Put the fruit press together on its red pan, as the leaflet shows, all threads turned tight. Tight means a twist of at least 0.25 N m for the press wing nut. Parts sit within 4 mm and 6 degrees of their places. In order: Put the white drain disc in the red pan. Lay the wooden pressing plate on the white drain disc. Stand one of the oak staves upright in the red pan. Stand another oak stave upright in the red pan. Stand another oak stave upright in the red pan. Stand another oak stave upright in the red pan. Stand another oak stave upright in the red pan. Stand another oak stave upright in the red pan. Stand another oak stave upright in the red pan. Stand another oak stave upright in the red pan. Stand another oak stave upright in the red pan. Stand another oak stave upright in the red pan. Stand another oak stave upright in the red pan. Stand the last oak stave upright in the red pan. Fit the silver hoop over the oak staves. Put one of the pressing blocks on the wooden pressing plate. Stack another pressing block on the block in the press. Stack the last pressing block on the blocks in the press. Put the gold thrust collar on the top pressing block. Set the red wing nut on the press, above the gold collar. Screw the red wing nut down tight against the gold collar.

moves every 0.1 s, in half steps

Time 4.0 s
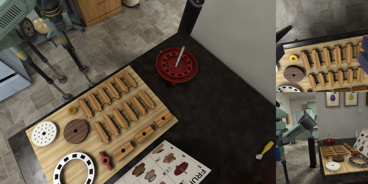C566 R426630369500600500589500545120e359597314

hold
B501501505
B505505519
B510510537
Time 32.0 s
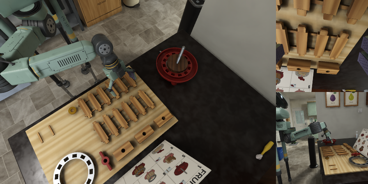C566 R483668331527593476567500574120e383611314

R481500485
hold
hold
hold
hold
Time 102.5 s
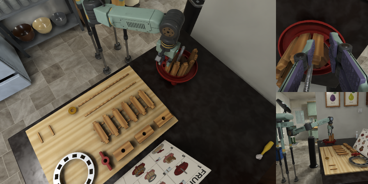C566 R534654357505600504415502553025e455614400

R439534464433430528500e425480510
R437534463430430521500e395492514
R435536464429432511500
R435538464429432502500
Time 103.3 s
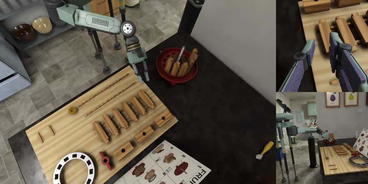C566 R507670342535559427410500456025e400626417

R456556478462458478500
R478556490481478487500
R495538497e490548516
Re497516505
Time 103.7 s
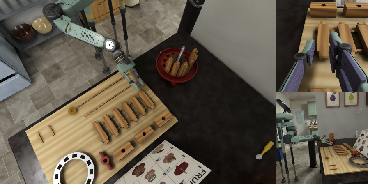C566 R502680339556541428421500439025e389645427

hold
hold
hold
hold
R500514494500500500506
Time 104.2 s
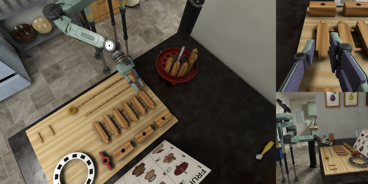C566 R501680339556541428421500439025e389645428

R500528492
R503536490e507556504
R504534493e509558504
R503526495
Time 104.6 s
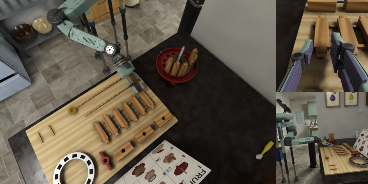C566 R502686337556541428421500439031e390654428

R503518497
R502508499
hold
hold
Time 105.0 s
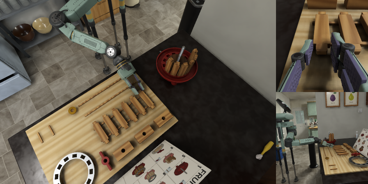C566 R502688337556541428421500439031e391656428

hold
R500500500500500500469
hold
hold
hold
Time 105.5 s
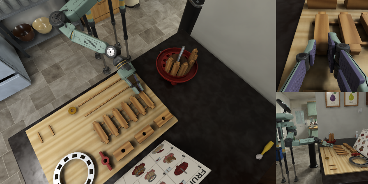C566 R502688337556541428421500439020e391656428

hold
hold
hold
hold
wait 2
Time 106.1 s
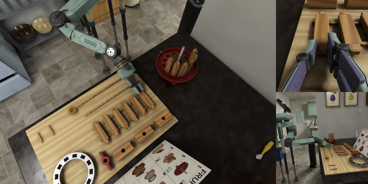C566 R502688337556541428421500439019e391656428

R500474500500502500500
R503446505504504501500
R516418525514512510500
R534410546528520520500
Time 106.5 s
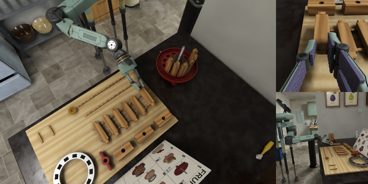C566 R504677340550548428418501443019e391649425

R548406562541528525500
R555404568549532527500e605334428
R559406569553536526500
R562404572558538523500
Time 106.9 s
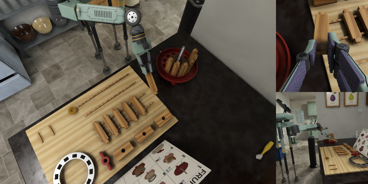C566 R514658353523577441407501464019e409618412

R567412577563542520500
R572418583566546517500
R575432594567550511500
R575450602565552504500
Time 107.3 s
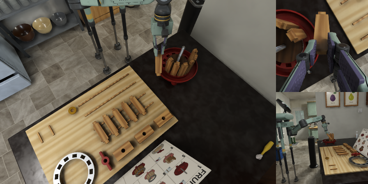C566 R528643370501597478400501497019e438603405

R572474612561556497500
R571494618558558492500
R572510614553560487500
R575516600548560483500
